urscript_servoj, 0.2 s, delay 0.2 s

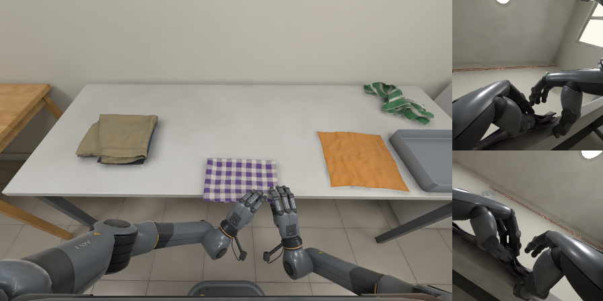R joints 4 38 -64 63 -121 -87 164, 428 -170 813, 97 20 -14, 14 3 99, 65, tips 17 8 124, 27 88 125, 6 90 125, -16 88 121. L joints 31 13 -95 47 -114 -80 167, 421 -124 816, 70 -69 -17, -11 13 -98, 0, tips 17 -37 123, 24 -54 125, 6 -55 124, -13 -48 121. Torso joints 716. Base. Head 0 52. Camera 126 0 1464, 62 0 -78, 0 -100 0
servoj([0.0664, 0.6688, -1.1116, 1.1078, -2.1041, -1.5257, 2.8704]) # right
rq_move(83) # right
set_thumb([0.017, 0.008, 0.124]) # right
set_index([0.027, 0.088, 0.125]) # right
set_middle([0.006, 0.090, 0.125]) # right
set_ring([-0.016, 0.088, 0.121]) # right
servoj([0.5471, 0.2249, -1.6593, 0.8201, -1.9897, -1.3886, 2.9093]) # left
rq_move(254) # left
set_thumb([0.017, -0.037, 0.123]) # left
set_index([0.024, -0.054, 0.125]) # left
set_middle([0.006, -0.055, 0.124]) # left
set_ring([-0.013, -0.048, 0.121]) # left
set_torso([0.716])
set_base([0.000, 0.000, 0.0000])
set_head([-0.0008, 0.9019])

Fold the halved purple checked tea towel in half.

servoj([0.0560, 0.6958, -1.1117, 1.1585, -2.0986, -1.5171, 2.8503]) # right
rq_move(108) # right
set_thumb([0.017, 0.012, 0.124]) # right
set_index([0.027, 0.084, 0.125]) # right
set_middle([0.006, 0.085, 0.125]) # right
set_ring([-0.016, 0.080, 0.121]) # right
rq_move(255) # left
set_thumb([0.019, -0.051, 0.118]) # left
set_index([0.023, -0.045, 0.121]) # left
set_middle([0.006, -0.050, 0.122]) # left
set_base([0.000, 0.000, -0.0002])
set_head([-0.0027, 0.9015])
